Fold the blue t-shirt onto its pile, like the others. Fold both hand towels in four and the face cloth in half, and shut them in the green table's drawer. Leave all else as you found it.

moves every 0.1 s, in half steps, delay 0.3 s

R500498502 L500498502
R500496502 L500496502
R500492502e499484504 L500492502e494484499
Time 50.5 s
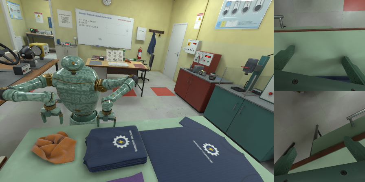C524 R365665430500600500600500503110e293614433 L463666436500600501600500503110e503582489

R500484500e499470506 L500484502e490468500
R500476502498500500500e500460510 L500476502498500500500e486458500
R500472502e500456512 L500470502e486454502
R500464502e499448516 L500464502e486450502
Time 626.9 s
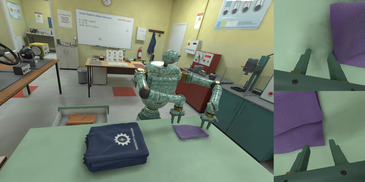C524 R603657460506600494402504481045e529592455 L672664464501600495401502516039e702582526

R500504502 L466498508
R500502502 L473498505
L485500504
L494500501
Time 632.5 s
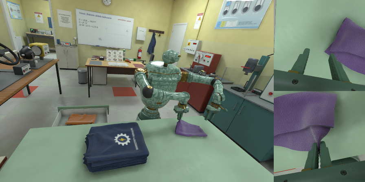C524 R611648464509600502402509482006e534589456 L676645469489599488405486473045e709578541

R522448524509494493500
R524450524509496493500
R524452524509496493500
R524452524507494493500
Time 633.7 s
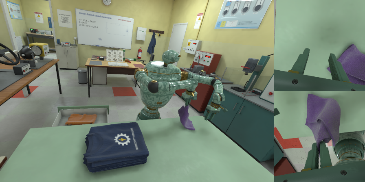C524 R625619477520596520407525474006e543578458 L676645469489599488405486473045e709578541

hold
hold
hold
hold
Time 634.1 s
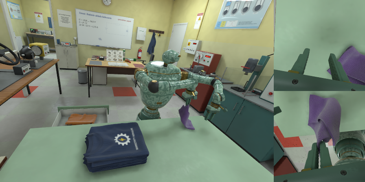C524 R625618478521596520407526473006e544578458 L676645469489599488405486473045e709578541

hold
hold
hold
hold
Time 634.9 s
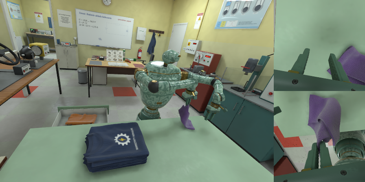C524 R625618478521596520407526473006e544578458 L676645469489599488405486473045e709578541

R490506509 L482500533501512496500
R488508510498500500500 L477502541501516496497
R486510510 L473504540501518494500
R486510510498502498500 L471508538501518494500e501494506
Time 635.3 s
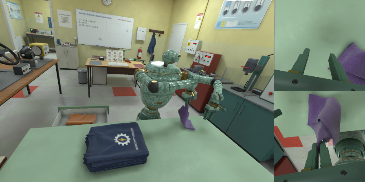C524 R625619478521596520407526473006e543579458 L674645472490599488404488476045e709578542

R484512509498502498500 L472510536501518494500
R484514511498500500500 L470508531501520494500
R484514511 L471510527501520494500
R484514511498500500500 L470512523501518494497
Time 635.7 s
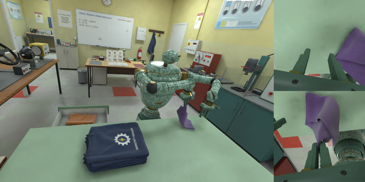C524 R622621480522596519407526474006e541580457 L669646480493599490401492489042e710577545

R482516511 L468514519503518494500
R482516511498500500500 L467514515503518494500
R480518511 L467516513503516494500
R480520511498500500500 L466520510501516494500
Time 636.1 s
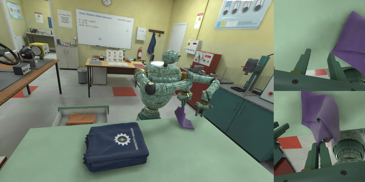C524 R618625482522596517407526473006e538583456 L663649485496600491400496503039e710577545

R480522511 L464524508503516496500
R480522513498500500500 L464524508503516496500
R482518511 L471520505503514496500
R486512508 L479514503501510496500
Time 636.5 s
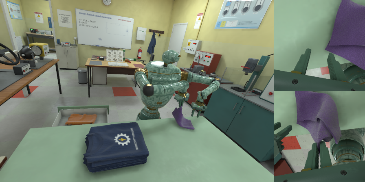C524 R614629485522596516407526473006e534585455 L656653487499600493401500515039e708578539

L490508500
R498502502 L496504501500502500500
hold
hold
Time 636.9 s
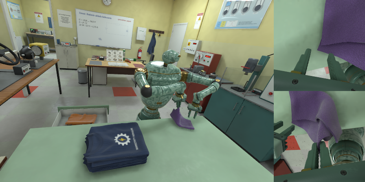C524 R611632486522596516407526473006e531588455 L650657488502600495403503524039e705580532

hold
hold
L500502500
L500508502
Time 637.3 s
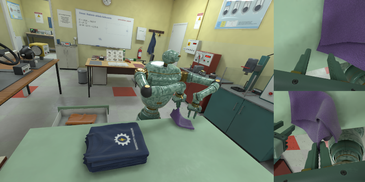C524 R611633486522596516407526473006e531588455 L650657488501600495403503524039e705580531

L497516504
L497520504502500502500
L497520504
L499520504
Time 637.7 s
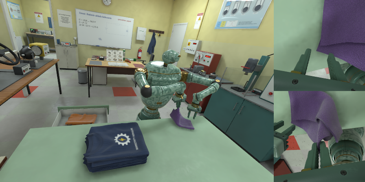C524 R611632486522596516407526473006e531588455 L650658488501600495403503524039e705580531

L497522504
L497522504500500502500
L498516502
L500510502
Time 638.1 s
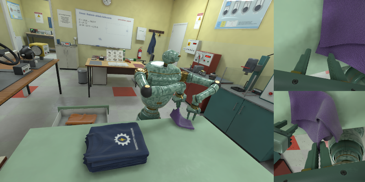C524 R611632486522596516407526473006e531588455 L650663489500600496403501524039e705583531

hold
L500506502502500500500
hold
hold
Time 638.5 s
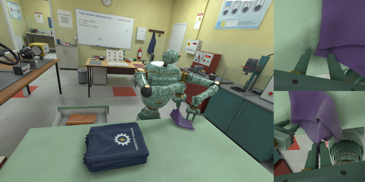C524 R611632486522596516407526473006e531588455 L649666489499600495403500524039e705585531

L497506504500500498496
L497506504500500498491
L495506503
L497506504500500500493
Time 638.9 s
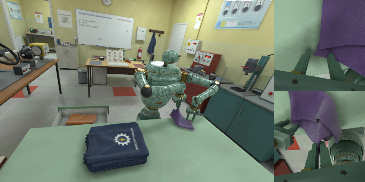C524 R611632486522596516407526473006e531588455 L649666489499600496403500524038e705585531

L495506503
L495506503500500498496
L495506503
L495506503500500498494
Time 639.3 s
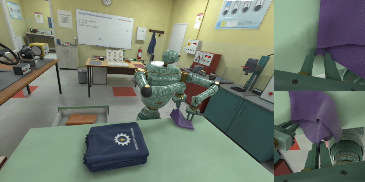C524 R611632486522596516407526473006e531588455 L648666490498600496403500524023e704585530

L495506503
L495506503500500500496
L495506503
L495506503502500500497
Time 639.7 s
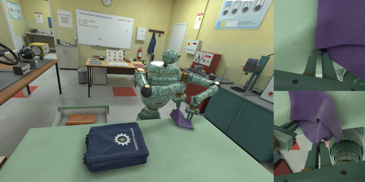C524 R611632486522596516407526473006e531588455 L647666490499600496403500524013e704585530

L493506503
L493506503
L495506503
L495506505
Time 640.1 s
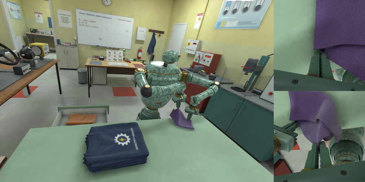C524 R611632486522596516407526473006e531588455 L646666490499600496403500524003e704585529

hold
L497506504
hold
hold
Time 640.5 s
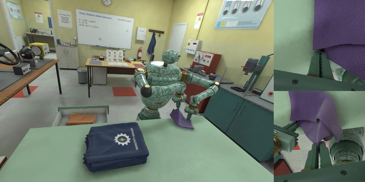C524 R611632486522596516407526473006e531588455 L646666490499600496403500524003e703585529

hold
R492496499500502502500 L498492502502496500500e498490498
R485490495499500504500 L498476502502492502500e502482502
R475484492499500506500 L496454499502488502500
R469482489499500508500 L496438499503484505500
R468480486499500508500 L494430497503482505500
R468480486499498508500 L492430497503484505500
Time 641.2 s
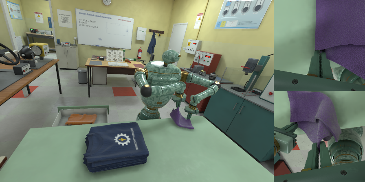C524 R609632486521597515407524473006e530587455 L645663490498600496402499522003e703584529

R468478486501498508500 L490432496505484505500
R468478484503500509500 L489434496508484503500
R469478482503500507500 L484434497510484502500
R469478482503500507500 L478434496512484502500
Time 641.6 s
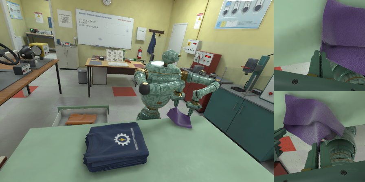C524 R603628483516598515406519473006e526583454 L644650490496600498401496510003e704578531

R469478482503498507500 L476434496511484504500
R470476485503498507500 L476434498511484504500
R470474487503500507500 L476434500510484504500
R471472493503500507500 L474434500510484504500
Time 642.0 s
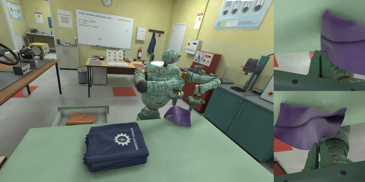C524 R596623479511598516405515473006e521578453 L641636489494600504400494497003e703572529

R472468497503500505500 L476434500510486502500e481464482
R474464500505498505500 L477434502510492502500e480462484
R473460502505498505500 L479434505510494502500
R473454502505500505500 L479436505508494501500
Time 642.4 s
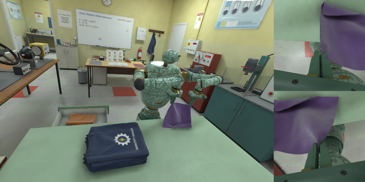C524 R590618476506598519404511473006e517574454 L636622488490599510402492485003e700566525

R475450502505500505500 L479436505508494501500
R475446502 L479434506508494501500
R475444504503500505500 L478432508508494501500
R477442506505500505500e491472507 L478436508508494501500
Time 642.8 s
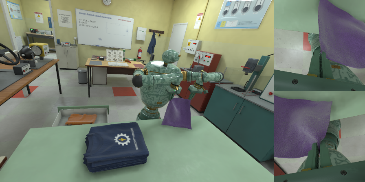C524 R584610476503597522404509473006e513569454 L631608489488598516403492479003e696559522

R481450505 L483448507508496501500
R487464502504498503500 L489462506
R494480501 L493480505502498500500
hold
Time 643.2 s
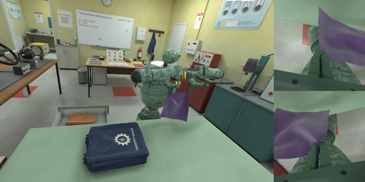C524 R579598477501597525404508473006e510562456 L627594490487597521404492474003e692552520

L500500500
hold
hold
hold
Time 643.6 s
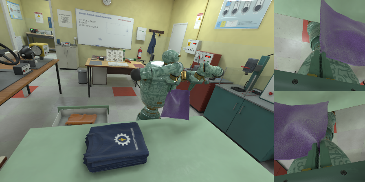C524 R578593477500596527404507472006e509559457 L625589491486596523404493472003e690550520

hold
hold
hold
hold
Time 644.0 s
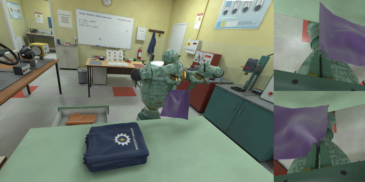C524 R578593477499596527404507472006e509559457 L625589491486596523404493472003e690550520

hold
hold
hold
hold
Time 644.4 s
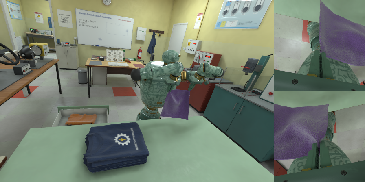C524 R578593477499596527404507472006e509559457 L625589491486596523404493472003e691550520

hold
hold
hold
hold
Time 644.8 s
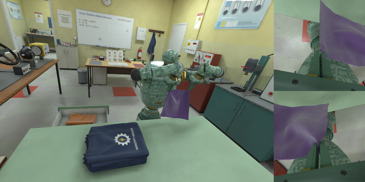C524 R578593477499596527404507472006e509559457 L625589491486596523404493472003e691550520

R495500519498502500500 L495500519
R487500538496502499500 L489500539496500497500
R482502558494500499500 L484502558494500497500
R480506568494500499500 L480506568494500499500
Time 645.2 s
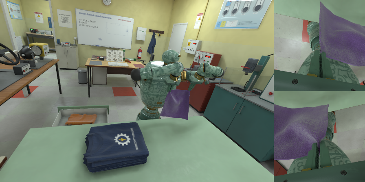C524 R578593477499596527404507472006e509559457 L625589491486596523404493472003e691550520

R483512562492500499500 L481512562494500499500e512502514
R485516550492500499500 L485514550492500499500e506496513
R490518533494500497500 L490516533494500499500
R495522519496500497500 L495522519496500499500
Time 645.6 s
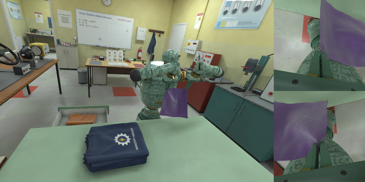C524 R575594488501597523404507473006e508561456 L622590501488597519404493473003e693550522

R499536508498500500500 L499536508496500499500
R499550504498500500500 L499548504
R500562502496500499500 L499562504498498500500
R498568502 L498568502496498499500
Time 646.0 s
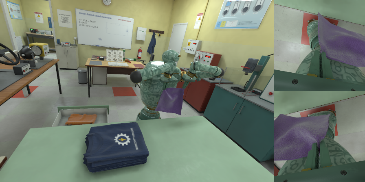C524 R573598495503598518404507473006e509563456 L620594509489598515404493473003e694551524

R498560502498500500500 L500560502496500499500
R500544500 L500546502
R500524500498500500500 L500524502
hold
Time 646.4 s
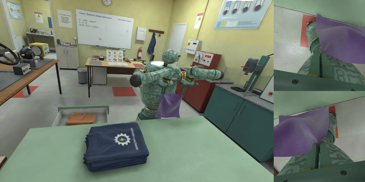C524 R572611496502599516404507473006e509571454 L620606509489599512404493472003e695557522

hold
hold
L500500500
R500500498 L501502496
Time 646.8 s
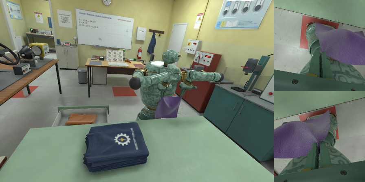C524 R572617496503599515404507472006e508574454 L620613509489599512404493473003e696560521

R504504489498500500500 L504506487498500500500
R508510475 L506510475
R510516463496500499500 L511516461496500497500
R512520455 L514520452
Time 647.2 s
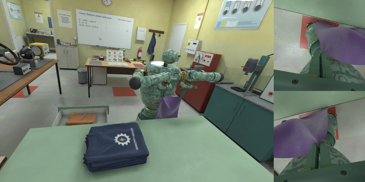C524 R572617496503599515404507473006e508574454 L620613509489599512404493473003e696560521

R512522451496502497500 L515522448496500499500
R514522452496502497500 L515524450494500499500
R514522454496500499500 L514524452
R514524456494500499500 L514524452496498499500
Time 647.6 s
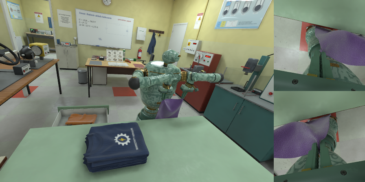C524 R574620488503599514404507472006e507575454 L622616501490599510404493473003e696562520

R512526455 L514526452496498499500
R512526455496500499500 L514528454496500497500
R512526455496500499500 L512528451496500497500
R514526456496500497500 L512528451496500499500
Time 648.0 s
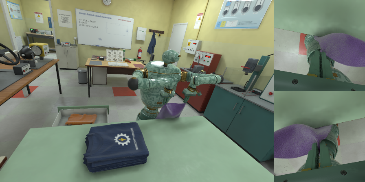C524 R577625478504599511404507473006e506576454 L625621491490599508404493473003e695564519

R514524454496500497500 L514528454496500499500
R514524454496500499500 L514526454494500499500
R514524456496500499500 L514526452
R514524454494500499500 L514526452496498499500
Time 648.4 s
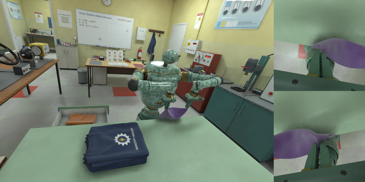C524 R580631469505599509404507473006e506578454 L628628480491599506404493473003e694567516

R512522451 L515524450
R512522451496502499500 L514524452496500499500
R514520452496502497500 L514524452494500499500e485506483
R514520452496500497500 L513522449
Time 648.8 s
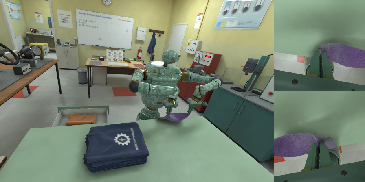C524 R583637459505600507404507472006e508580454 L631633470492600503404493473003e692570513

R515520450494500499500 L513522449496500499500
R515520450 L515522450496500497500
R515518450496500499500 L515522450
R515516450496500497500 L515520448494498499500
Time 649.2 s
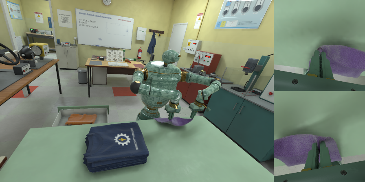C524 R586641448506600505404507473006e511582454 L635639459492600501404493473003e689572509

R516516444496502497500 L516520444
R518516440496502499500 L516518440496500499500
R519516436494500499500 L517518436496500499500
R517516438 L518516440
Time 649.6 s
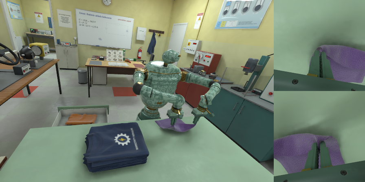C524 R589646437506600503404507472006e516584453 L638644448493600499404493473003e685575505

R515514448496500497500 L515516450496500499500
R510512465496500497500 L510516467494500497500
R504512490494500499500 L501516494
R498512514 L492516521496500499500
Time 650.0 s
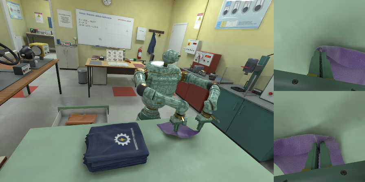C524 R593649424507600500404507473006e524586454 L641648435493600497404493473003e678579499

R490512533496500499500 L486516546496500499500
R487510542 L484514560496500499500
R486508544498502500500 L484510560
R488506545498502500500 L484506556
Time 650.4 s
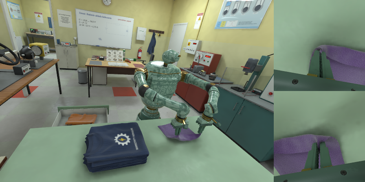C524 R594652420508600498404507472006e526587454 L642651432494600495404493473003e676581499

R488506545 L485504554498500500500
R486504546 L484504556
R486504548500500500500 L484502556
R486504546 L485502552
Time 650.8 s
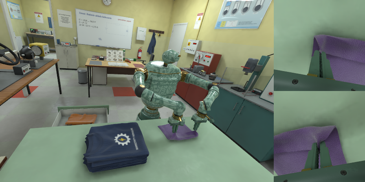C524 R591655429508600496404507473006e519589454 L639654444495600492404493473003e684581504

R488502536498500500500 L487500542500498500500
R492500525 L491500529
R496498511 L496500513
hold
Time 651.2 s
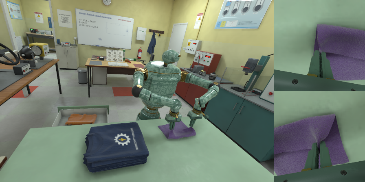C524 R589656439509600495404507473006e514590454 L635655456495599491404493473003e689581509

hold
hold
R497500504500498500500 L499498506
R495500505 L498500512
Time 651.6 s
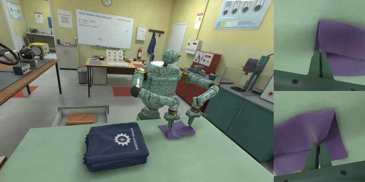C524 R587656442509599494404507473006e512590454 L634655459495599491404493472003e690581510

R492502509500496500500 L495500519500498500500
R490502512 L494502525
R488502512500496500500 L493502527500496500500
R488502512500496500500 L492504525
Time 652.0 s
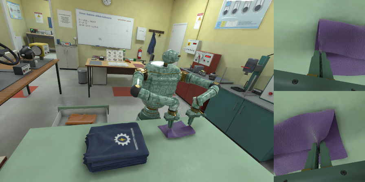C524 R587656443509599495404507472006e512590454 L634655460495599491404493472003e690581510

R488502512500496502500 L492504525500496500500
R488504510500496502500 L494504525
R490502510500496500500 L494504525500498500500
R490504512500496500500 L491504527500498500500
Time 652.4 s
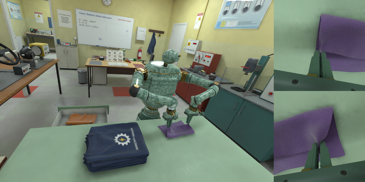C524 R585656445509599495405507469006e509590454 L633656466495599491405493470003e692582511

R488504512500494500500 L492504525502496500500
R488504512500494502500 L492504525502496500500
R488504512500494502500 L491506527502496500500
R488506512498496502500 L491506527502496500500
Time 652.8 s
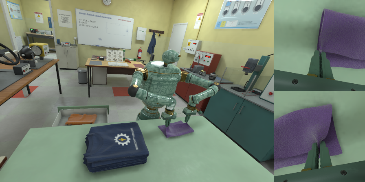C524 R583657447509600495406507467006e507590455 L631657471495599491405493468003e693583513

R488508512498496502500 L491506527502496500500e502500502
R489508514500494502500 L492506525502496500500e504500503
R492508513 L492508523e500504500
R492512511500496502500 L492512521500498500500
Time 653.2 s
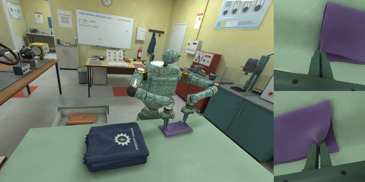C524 R580659450508600495407505463006e505590455 L629658476495600492406493465003e693584513

R492516509 L492514521500498502500
R494520509500500502500 L493514519
R495518507499500504500 L495514515
R497514506 L496512510
